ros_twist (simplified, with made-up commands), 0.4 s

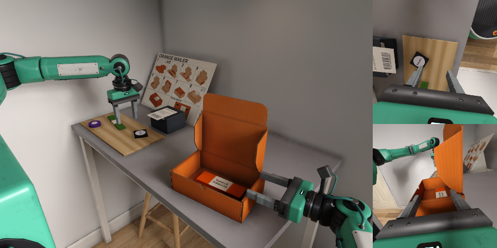R 621 -136 81, -15 99 -3, 99 15 0, 80. L 578 431 111, 0 0 -100, -100 6 0, 62. Base. Camera 122 -395 525, 62 65 -44, 72 -69 -2

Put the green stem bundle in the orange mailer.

right_twist: {linear: {x: 0.000, y: 0.001, z: 0.000}, angular: {x: 0.00, y: 0.00, z: 0.00}}
right_gripper: {position: 0.080}
left_twist: {linear: {x: 0.063, y: 0.260, z: -0.007}, angular: {x: 0.01, y: -0.01, z: -0.17}}
left_gripper: {position: 0.062}
cmd_vel: {linear: {x: 0.000, y: 0.000}, angular: {z: 0.000}}
